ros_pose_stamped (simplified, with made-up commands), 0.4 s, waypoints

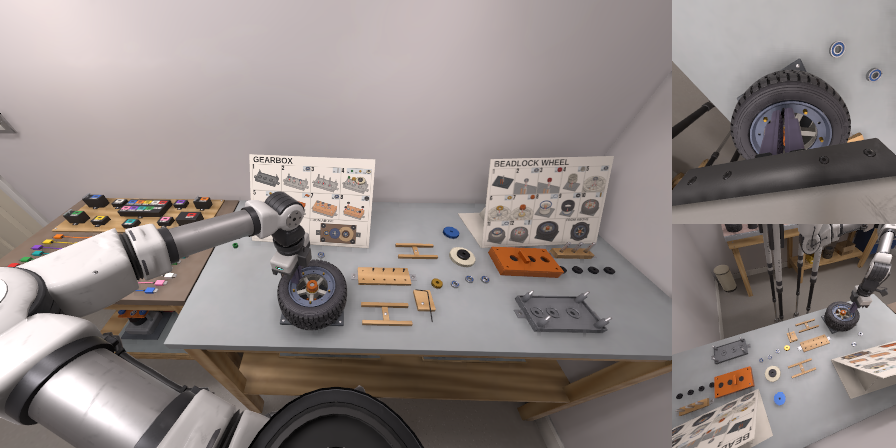R 630 106 100, 0 0 -100, 95 -32 0, 5. Base. Head 0 42. Camera 254 0 627, 74 0 -67, 0 -100 0
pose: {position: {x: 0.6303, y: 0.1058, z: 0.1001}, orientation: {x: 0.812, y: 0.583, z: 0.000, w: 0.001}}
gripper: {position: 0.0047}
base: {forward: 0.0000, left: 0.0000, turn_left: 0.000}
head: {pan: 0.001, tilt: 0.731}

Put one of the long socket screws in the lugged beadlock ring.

pose: {position: {x: 0.6303, y: 0.1058, z: 0.0937}, orientation: {x: 0.812, y: 0.583, z: 0.000, w: 0.001}}
gripper: {position: 0.0003}
base: {forward: 0.0000, left: -0.0001, turn_left: 0.000}
